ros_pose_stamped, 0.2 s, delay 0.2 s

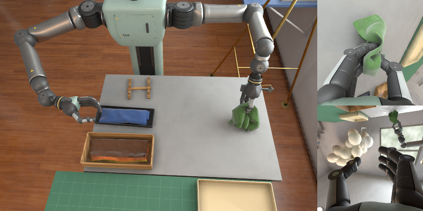R 591 -135 1001, 24 97 -9, -97 24 0, 39, tips 0 -30 145, 23 27 147, 0 27 147, -23 28 147. L 464 567 873, 43 -4 -90, 90 0 43, 0, tips 0 8 144, 23 6 143, 0 -8 149, -23 4 143. Base. Camera 1097 207 1870, -54 -6 -84, -6 100 -4
right_pose: {position: {x: 0.5913, y: -0.1350, z: 1.0013}, orientation: {x: -0.454, y: 0.583, z: 0.417, w: 0.530}}
right_gripper: {position: 0.0394}
right_thumb: {thumb_x: 0.0000, thumb_y: -0.0296, thumb_z: 0.1452}
right_index: {index_x: 0.0230, index_y: 0.0274, index_z: 0.1470}
right_middle: {middle_x: 0.0000, middle_y: 0.0275, middle_z: 0.1470}
right_ring: {ring_x: -0.0230, ring_y: 0.0277, ring_z: 0.1468}
left_pose: {position: {x: 0.4636, y: 0.5668, z: 0.8727}, orientation: {x: 0.691, y: 0.688, z: 0.141, w: 0.170}}
left_gripper: {position: 0.0000}
left_thumb: {thumb_x: 0.0000, thumb_y: 0.0082, thumb_z: 0.1444}
left_index: {index_x: 0.0230, index_y: 0.0064, index_z: 0.1434}
left_middle: {middle_x: 0.0000, middle_y: -0.0075, middle_z: 0.1494}
left_ring: {ring_x: -0.0230, ring_y: 0.0045, ring_z: 0.1433}
base: {forward: 0.0000, left: 0.0000, turn_left: 0.000}

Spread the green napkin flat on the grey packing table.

right_pose: {position: {x: 0.5914, y: -0.1352, z: 1.0012}, orientation: {x: -0.454, y: 0.583, z: 0.417, w: 0.530}}
right_gripper: {position: 0.0396}
right_thumb: {thumb_x: 0.0000, thumb_y: -0.0292, thumb_z: 0.1452}
right_index: {index_x: 0.0230, index_y: 0.0276, index_z: 0.1469}
right_middle: {middle_x: 0.0000, middle_y: 0.0269, middle_z: 0.1469}
right_ring: {ring_x: -0.0230, ring_y: 0.0279, ring_z: 0.1468}
left_pose: {position: {x: 0.4724, y: 0.5387, z: 0.9246}, orientation: {x: 0.692, y: 0.667, z: 0.142, w: 0.239}}
left_thumb: {thumb_x: 0.0000, thumb_y: -0.0069, thumb_z: 0.1364}
left_index: {index_x: 0.0230, index_y: 0.0074, index_z: 0.1428}
left_middle: {middle_x: 0.0000, middle_y: 0.0077, middle_z: 0.1426}
left_ring: {ring_x: -0.0230, ring_y: 0.0054, ring_z: 0.1429}
base: {forward: -0.0003, left: 0.0001, turn_left: 0.000}
